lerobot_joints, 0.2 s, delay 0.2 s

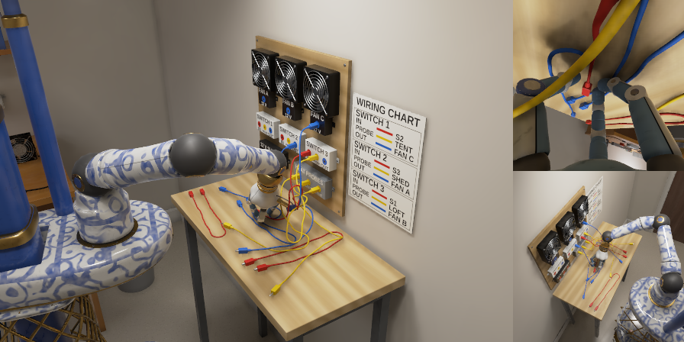R joints 52 68 66 105 -45 49 -164, 503 65 17, -5 45 -89, -98 -21 -5, 18, tips 0 -35 146, 7 4 146, -8 4 147. Torso joints 508. Base. Camera 179 -1123 771, 23 87 -44, 96 -28 -4
{"j1.pos": 51.5, "j2.pos": 68.4, "j3.pos": 66.3, "j4.pos": 105.0, "j5.pos": -45.0, "j6.pos": 49.3, "j7.pos": -164.2, "grip.pos": 13, "thumb_x.pos": 0.0, "thumb_y.pos": -35.0, "thumb_z.pos": 146.3, "index_x.pos": 6.7, "index_y.pos": 3.5, "index_z.pos": 146.4, "middle_x.pos": -7.5, "middle_y.pos": 3.9, "middle_z.pos": 147.3, "t1.pos": 508.0, "forward.pos": 0.0, "left.pos": 0.0, "turn_left.pos": 0.0}

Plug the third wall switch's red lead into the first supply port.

{"j1.pos": 50.2, "j2.pos": 67.7, "j3.pos": 66.1, "j4.pos": 106.1, "j5.pos": -45.0, "j6.pos": 48.0, "j7.pos": -162.2, "grip.pos": 12, "thumb_x.pos": 0.0, "thumb_y.pos": -34.7, "thumb_z.pos": 145.9, "index_x.pos": 6.4, "index_y.pos": 4.8, "index_z.pos": 146.6, "middle_x.pos": -6.5, "middle_y.pos": 3.8, "middle_z.pos": 146.9, "t1.pos": 507.9, "forward.pos": 0.2, "left.pos": 0.0, "turn_left.pos": 0.0}
